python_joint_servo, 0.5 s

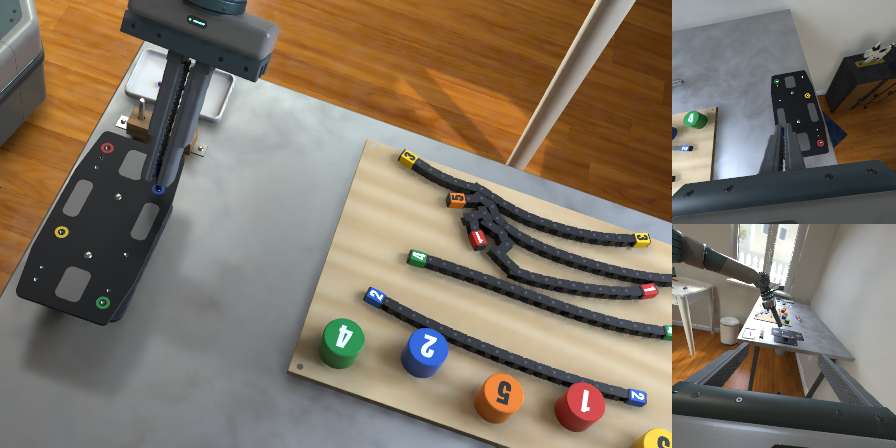R joints 26 22 -16 135 -133 73 -4, 596 -64 243, 65 70 -30, 75 -65 12, 128. L joints 82 31 -91 45 -75 50 -30, 903 297 82, 46 -34 -82, -60 -80 0, 5. Torso joints 687. Camera 1411 152 839, -45 32 -83, 31 93 19
right.servo_j([0.458, 0.384, -0.280, 2.358, -2.327, 1.271, -0.074])
right.gripper.move(0.128)
left.servo_j([1.430, 0.543, -1.586, 0.782, -1.302, 0.872, -0.521])
left.gripper.move(0.005)
torso.move(0.687)

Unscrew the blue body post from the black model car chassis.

right.servo_j([0.459, 0.384, -0.281, 2.355, -2.326, 1.270, -0.075])
left.servo_j([1.535, 0.565, -1.837, 1.042, -1.689, 0.731, 0.406])
left.gripper.move(0.000)
